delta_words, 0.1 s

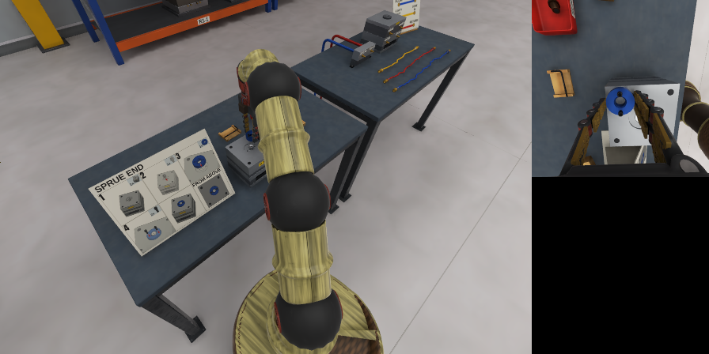R -57 746 826, 0 100 0, 67 0 -74, 56. Camera 909, 0 79 62, 100 0 0

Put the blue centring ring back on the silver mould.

R right 1 up 13 close 8
